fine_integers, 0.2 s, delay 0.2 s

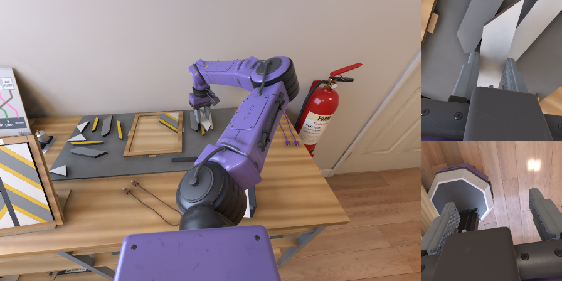R 377 -312 146, 0 0 -100, 0 -100 0, 94. L 67 747 70, 1 0 -100, 92 39 1, 33. Base. Head 86 45. Camera 56 81 594, 5 71 -71, 100 -7 0
37698,-31209,14612,31411,3,3,9400,6732,74741,7012,17312,26143,69,3316,0,0,0,15002,7853

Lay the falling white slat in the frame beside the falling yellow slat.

37700,-31198,14598,31412,2,2,9400,-4853,73749,6756,13361,28395,47,3070,0,-1,3,14998,7853
